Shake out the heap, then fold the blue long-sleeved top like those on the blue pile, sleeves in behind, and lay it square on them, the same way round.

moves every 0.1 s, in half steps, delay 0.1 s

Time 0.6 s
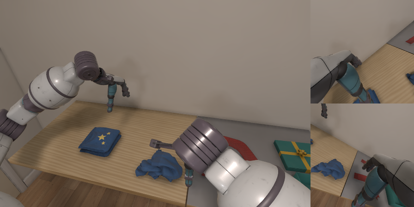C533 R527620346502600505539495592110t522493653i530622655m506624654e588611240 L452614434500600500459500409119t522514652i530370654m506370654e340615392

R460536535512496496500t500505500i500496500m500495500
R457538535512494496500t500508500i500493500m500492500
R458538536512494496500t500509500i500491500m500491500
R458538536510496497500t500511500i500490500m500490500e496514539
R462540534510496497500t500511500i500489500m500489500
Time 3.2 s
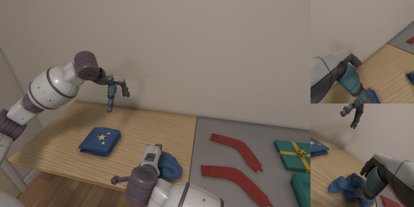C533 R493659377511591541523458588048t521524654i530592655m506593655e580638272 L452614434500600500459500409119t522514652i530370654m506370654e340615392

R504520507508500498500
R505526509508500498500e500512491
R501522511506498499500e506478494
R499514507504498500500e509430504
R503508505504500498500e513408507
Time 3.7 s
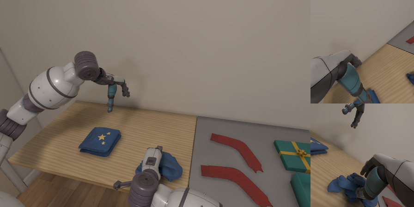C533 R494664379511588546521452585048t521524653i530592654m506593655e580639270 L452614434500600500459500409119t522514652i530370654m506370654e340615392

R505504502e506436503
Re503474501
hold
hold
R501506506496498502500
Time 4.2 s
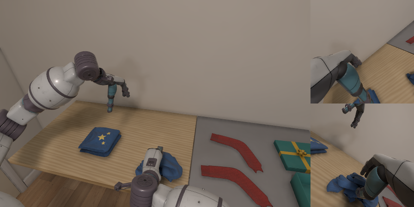C533 R495665380512587547521451585048t521524653i530592654m506593655e582626271 L452614434500600500459500409119t522514652i530370654m506370654e340615392

R505512513495496503500
R507514517495494503500
R507514517496494502500
R505514513496494502500
R503510510496494500500
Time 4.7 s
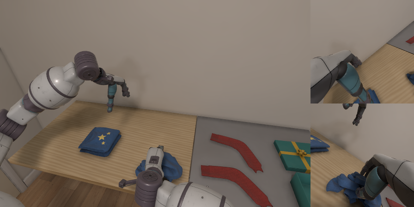C533 R496668383509589544518455587048t521524653i530592654m506593655e582626270 L452614434500600500459500409119t522514652i530370654m506370654e340615392

hold
hold
hold
Rt500504500i500497500m500496500
Rt500505500i500496500m500495500
Ri500496500
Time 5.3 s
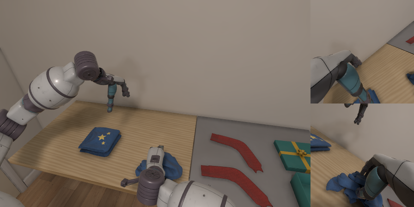C533 R496669384508590543516456588047t521524653i530592654m506592655e582626270 L452614434500600500459500409119t522514652i530370654m506370654e340615392

Rt501507499i500496500m500497499
Rt501515497i500491498m500495498
Rt501518496i500489498m500494498
Rt502522494i500485496m500492498
Rt501514496i500490498m500493499
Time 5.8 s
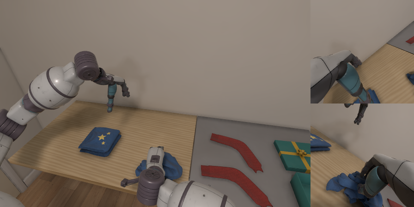C533 R496669384508590543516456588022t522540651i530581653m506584653e582626270 L452614434500600500459500409119t522514652i530370654m506370654e340615392

Rt501513496i500490498m500493499
Rt500506499i500495499m500495499
Rt501509498i500492498m500494499
Rt500507498i500493498m500496500
Rt501509497i500490497m500495500
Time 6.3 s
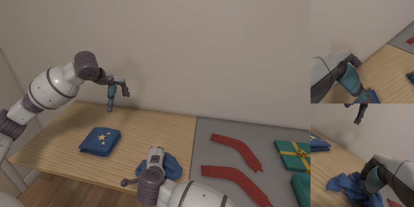C533 R496669384508590543516456588001t523553648i530573652m506575651e582626270 L452614434500600500459500409119t522514652i530370654m506370654e340615392

Rt500508498i500490498
Rt501515495i499486496m500495499
Rt501515494i499486495m500495498
Rt502522490i499481492m500493497
Rm500493498
Rt503524489i500479492
Ri500478491m501493497
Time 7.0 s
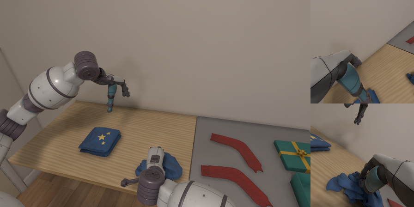C533 R496669384508590543516456588000t523553649i530572653m506568652e582626270 L452614434500600500459500409119t522514652i530370654m506370654e340615392

Rt503525488i499478491m501493497
Rt503526488i498478491m501492497
hold
hold
Rt503527487i496478490m500491496
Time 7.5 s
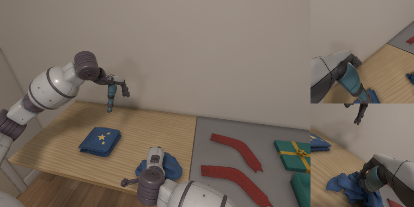C533 R496669384508590543516456588000t523554650i533570654m506568652e582626270 L452614434500600500459500409119t522514652i530370654m506370654e340615392

hold
hold
Ri498477490
R500498500
R501488502498498501500
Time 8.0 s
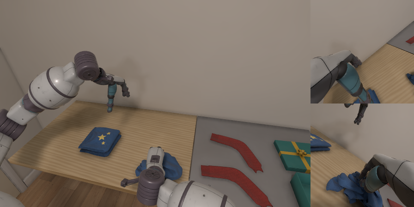C533 R496669384508590543516456588000t520554650i528571654m505568653e582626270 L452614434500600500459500409119t522514652i530370654m506370654e340615392

R503476505i502476490m501490496
R504468507500498500500t507528487
R506464506
R507458508500498500500m501490495
R507454510t504529486i496477489m501489495e503470496
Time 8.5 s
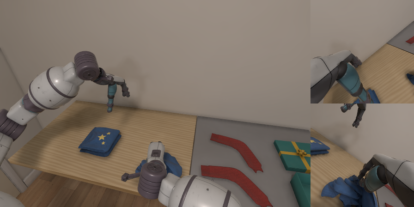C533 R497662385507590543515457589000t522554650i533569654m505567653e583622269 L452614434500600500459500409119t522514652i530370654m506370654e340615392

R507454510500498500500e501468497
R507454510500496500500t504529486e500472496
R508452511503496501500e502480492
R510448510507496501500i494477490e502478487
R510446510m502489495e503478489
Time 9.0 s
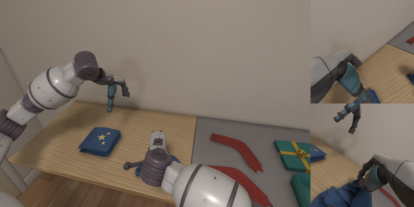C533 R499649388506590544512456589000t522555651i535569654m505567653e583615268 L451614434500600500459500409119t522514652i530370654m506370654e340615392

R511442512506498499500e501476493
R510440515506496499500i497476489
R511436517506496499500t506530485m501488494
R513434516504496500500
R514432517505496502500
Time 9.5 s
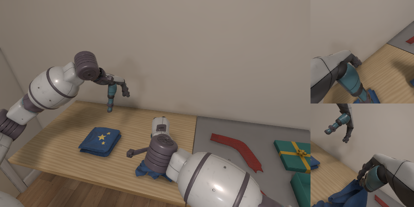C533 R502632392505587549509451587000t522554651i536566654m506567654e583609266 L452614434500600500459500409119t522514652i530370654m506370654e340614392

R516428516507496501500i492479490
R516430516506498499500e498472496
R514428517506498499500e498466496
R515428519506496499500i497477489
R515426519506496499500
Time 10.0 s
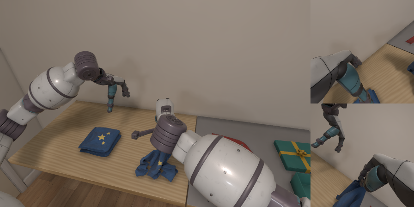C533 R506613397503584554507446584000t519554651i530568654m505568654e583601264 L452614434500600500459500409119t522514652i530370654m506370654e340615392

R517428518507496501500
R514430517
R516430516504498500500
R514432517506496499500e493474504
R514434517508496498500e496474497
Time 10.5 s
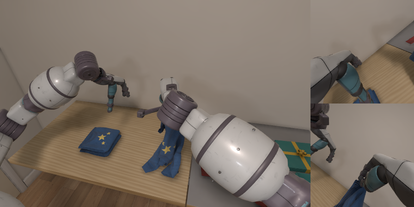C533 R510594402502582557504443582000t519554651i530567654m505568654e582595265 L452614434500600500459500409119t522514652i530370654m506370654e340615392

R516436516506496499500
R513438516507496501500
R513442516507498501500
R512448514506498499500
R511452512506496499500
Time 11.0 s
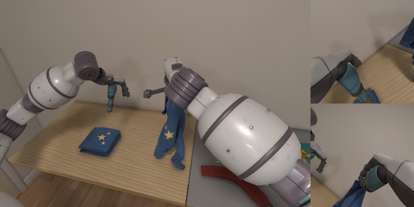C533 R513577407500578562501438578000t519554651i530567654m505568654e580590266 L452614434500600500459500409119t522514652i530370654m506370654e340614392

R510458510
R507476505
R501494502503500501500
hold
hold
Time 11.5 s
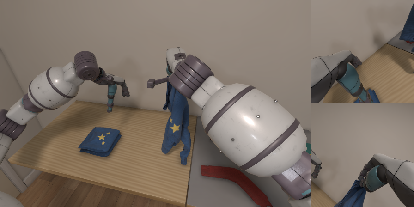C533 R515570409499577564500436577000t519554651i530567654m505568654e580588267 L451614434500600500459500409119t522514652i530370654m506370654e340614392

hold
hold
hold
hold
hold
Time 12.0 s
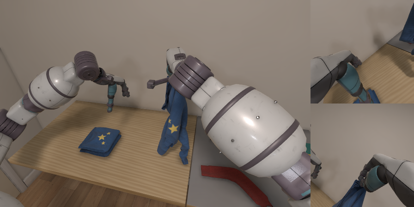C533 R515570409499576564500436576000t519554651i530567654m505568654e580588267 L452614434500600500459500409119t522514652i530370654m506370654e340614392

hold
hold
hold
hold
hold
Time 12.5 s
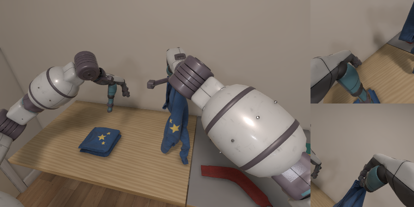C533 R515570409499576564500436577000t519554651i530567654m505568654e580588267 L452614434500600500459500409119t522514652i530370654m506370654e340614392

hold
hold
hold
hold
hold
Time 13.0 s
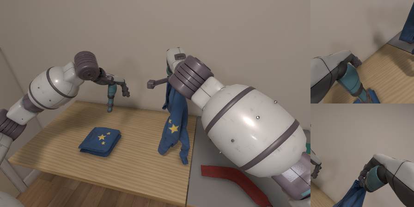C533 R515570409499576564500436577000t519554651i530567654m505568654e580588267 L452614434500600500459500409119t522514652i530370654m506370654e340614392

hold
hold
hold
hold
hold
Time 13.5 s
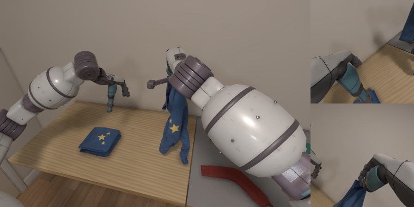C533 R515570409499576564500436577000t519554651i530567654m505568654e580588267 L452614434500600500459500409119t522514652i530370654m506370654e340614392

hold
hold
hold
hold
hold
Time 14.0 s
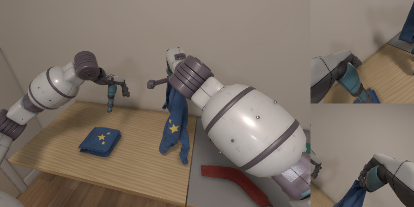C533 R515570409499576564500436577000t519554651i530567654m505568654e580588267 L452614434500600500459500409119t522514652i530370654m506370654e340614392

hold
hold
hold
hold
hold
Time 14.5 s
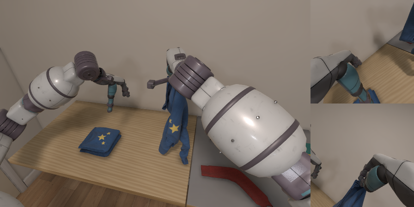C533 R515570409499577564500436577000t519554651i530567654m505568654e580588267 L452614434500600500459500409119t522514652i530370654m506370654e340614392

hold
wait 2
R498496501496508500500 L502498499501496493500i500501500m500501500
R497494504492516502500 L504494495500490484500t500496501i500502501
R493494508492518502500 L504492495499488482500t500486504i500509503m500505501
R493494508492518502500e483470523 L506494494499490482500t500498501i500503501m500503500
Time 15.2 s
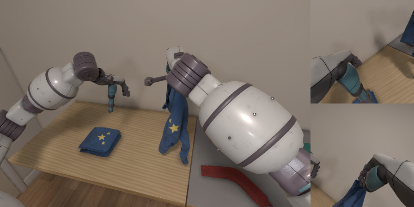C533 R515570409502578562505438578000t519554651i530567654m505568654e579586269 L453614433505600501462503408119t522513652i530372654m506370654e339616392

R496492509492520502500 L508494493499490482500t500497501i500502501m500501500
R498492508490520503500 L510492493499490482500t500495501i500502501m500501500
R495492507490520503500 L510490493499490482500t500501500i500499500m500501500
R494492510493520504500 L511490492499488482500t500499499i500501499m500504500
R492492511492518502500 L513490491499488482500i500500499m500504500
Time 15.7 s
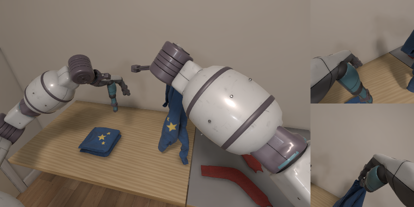C533 R514568411509583555521445581000t519554651i530568654m505568654e573578277 L455612432522598501472507404108t522504655i530377656m506374655e337619391

R494492510492518502500 L513492491499490482500t500498499i500500499m500504500
R495492512492520502500 L513490491501490481500m500504500
R495492512492520502500 L513488491501490481500t500497500i500497498m500504500
R495490512492520502500e473484538 L516490491499490482500i500500498m500504500
R494492510492520502500e473498547 L515490490499490482500t500492501i500495499m500501500
